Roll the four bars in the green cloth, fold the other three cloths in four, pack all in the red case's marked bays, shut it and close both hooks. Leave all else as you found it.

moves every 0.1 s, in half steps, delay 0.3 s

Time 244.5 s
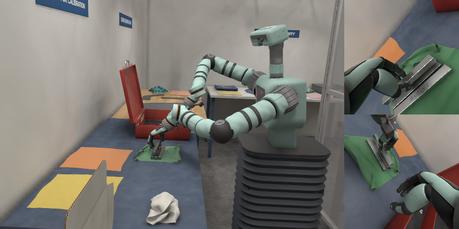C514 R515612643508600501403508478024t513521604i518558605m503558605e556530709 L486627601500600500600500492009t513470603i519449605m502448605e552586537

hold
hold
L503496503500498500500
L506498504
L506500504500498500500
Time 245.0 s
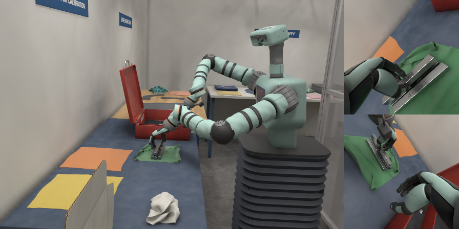C514 R515612643508600501403508478024t513521604i518558605m503558605e556530709 L487628600500600500600500493009t513470603i519449605m502448605e552587536

L506500504
L503500503500498500500
L503500501
L503500501
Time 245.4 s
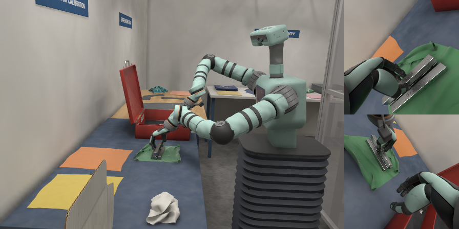C514 R515612643508600501403508478024t513521604i518558605m503558605e556530709 L488629601500600500600500494009t513470603i519449605m502448605e552588537

hold
hold
L504498500t503474488i497518493m501511496
Lt501491497i499506498m501504499
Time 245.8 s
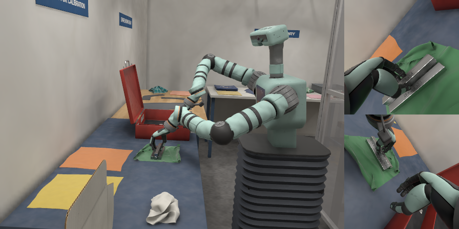C514 R515612643508600501403508478024t513521604i518558605m503558605e556530709 L488630602500600500600500495009t513470603i519449605m502448605e552588537

L502498499t500501500i501500500m500499500
Lt500501500i502499500m500498500
Lt499501500i501498500m500497500
Lt499501499i501497500m500497500
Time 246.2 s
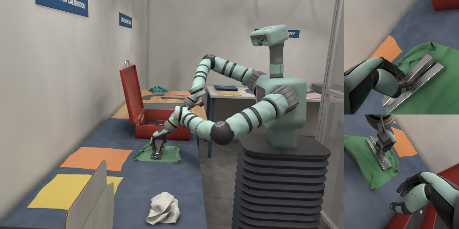C514 R515612643508600501403508479024t513521604i518558605m503558605e556530709 L488630602500600500600500495009t513471604i516449605m502449605e552588537

Lt499505500i501494500m500494500
Lt499506500i500493500m500494500
Li499493500m501494500
Li499494500
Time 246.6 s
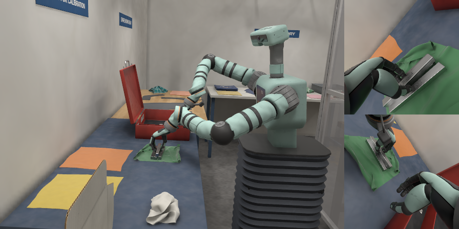C514 R515612643508600501403508478024t513521604i518558605m503558605e556531709 L488630601500600500600500495014t513474604i519447605m502446605e552588537

Lt500501501i498496501
Lm501499501
Lm501501501
Lm500503500
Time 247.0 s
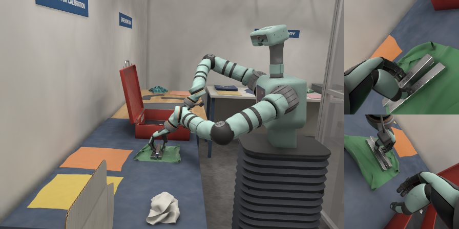C514 R515612643508600501403508478024t513521604i518558605m503558605e556531709 L488630602500600500600500495026t512479604i518440605m503440605e552588537

Lt501500500
L502498499
L502488499i501500500
L502476499t501501500m500499500
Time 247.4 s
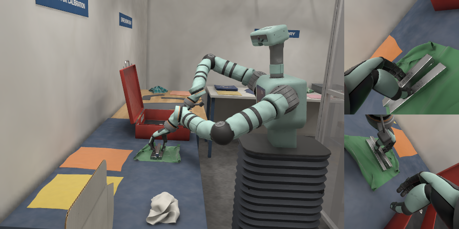C514 R515612643508600501403508478024t513521604i518558605m503558605e556531709 L488630602500600500600500495027t512479605i517439606m504440606e552588537

L502468499t500501500i501502500
L501466497
L496470489i500502500
L489476478t500501500i500501500m500499500
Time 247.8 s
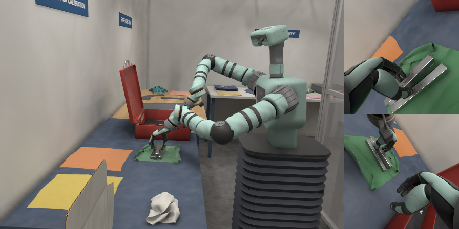C514 R515612643508600501403508478024t513521604i518558605m503558605e556531709 L488628601500600500600500495026t513479605i518439606m504442605e552587537

L480480467500502500500
L472480453t500502500i500499500m500499500
L470482447501502502500
L470484445501504502500m500499500
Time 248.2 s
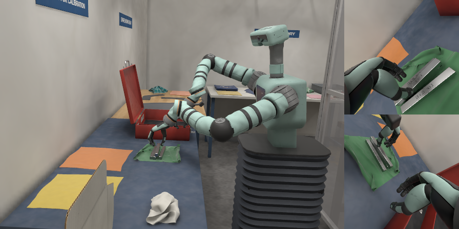C514 R515612643508600501403508478024t513521604i518558605m503558605e556530709 L487622599500600500600500495027t513480605i518441606m504441605e552584535

L474486452
L479486463498502501500
L490492480
L498496494500500500500
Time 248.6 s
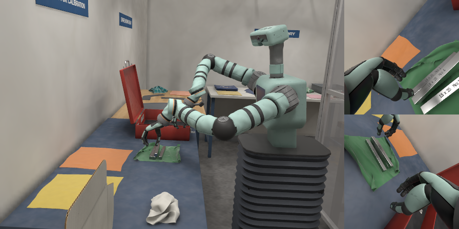C514 R515612643508600501403508478024t513521604i518558605m503558605e556531709 L480619588500600500600500492029t513482605i518440606m504440605e553581530

L503496501
hold
hold
hold
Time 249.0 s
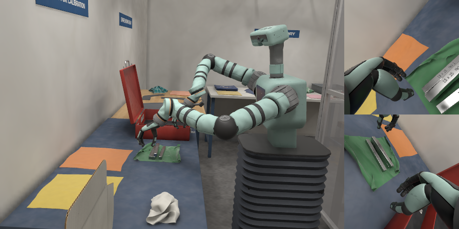C514 R515612643508600501403508479024t513521604i518558605m503558605e556530709 L477618583500600500600500492030t513482605i518440606m504439605e553580528

hold
hold
hold
hold
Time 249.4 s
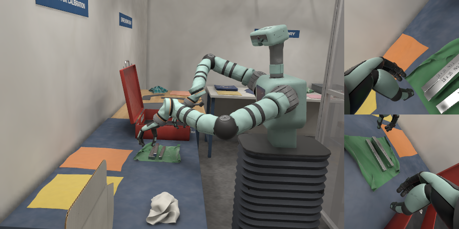C514 R515612643508600501403508478024t513521604i518558605m503558605e556530709 L477617583500600500600500492030t513482605i518440606m504439605e553580528

hold
hold
hold
hold
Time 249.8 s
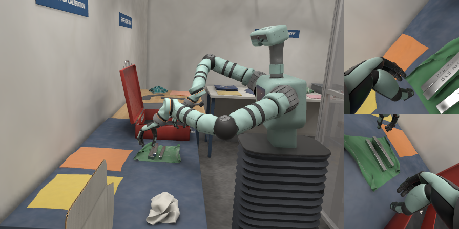C514 R515612643508600501403508478024t513521604i518558605m503558605e556530709 L477617583500600500600500492030t513482605i518440606m504439605e553580528

hold
hold
hold
hold
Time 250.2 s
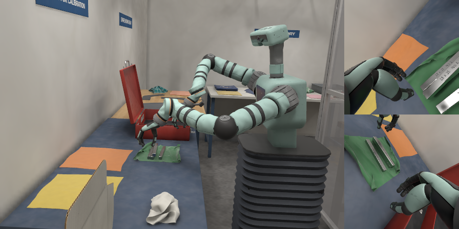C514 R515612643508600501403508478024t513521604i518558605m503558605e556530709 L477617583500600500600500492030t513482605i518440606m504439605e553580528

hold
hold
hold
hold
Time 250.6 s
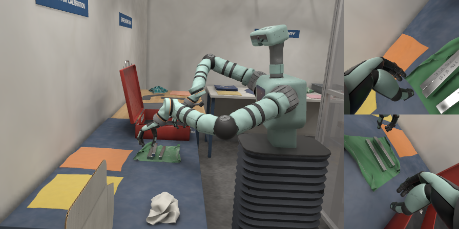C514 R515612643508600501403508478024t513521604i518558605m503558605e556530709 L477617583500600500600500492030t513482605i518440606m504439605e553580528

hold
hold
hold
hold
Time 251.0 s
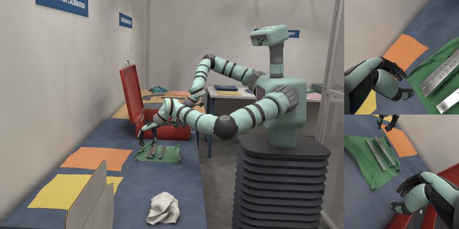C514 R515612643508600501403508478024t513521604i518558605m503558605e556530709 L477617583500600500600500492030t513482605i518440606m504439605e553580528

hold
hold
hold
hold
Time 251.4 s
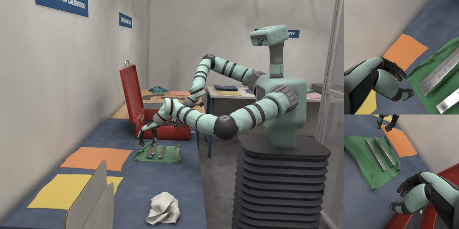C514 R515612643508600501403508478024t513521604i518558605m503558605e556530709 L477617583500600500600500492030t513482605i518440606m504439605e553580528

hold
hold
hold
hold
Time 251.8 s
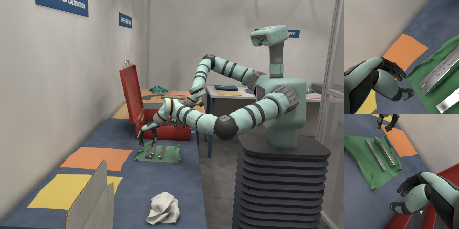C514 R515612643508600501403508479024t513521604i518558605m503558605e556530709 L477617583500600500600500492030t513482605i518440606m504439605e553580528

hold
hold
hold
hold
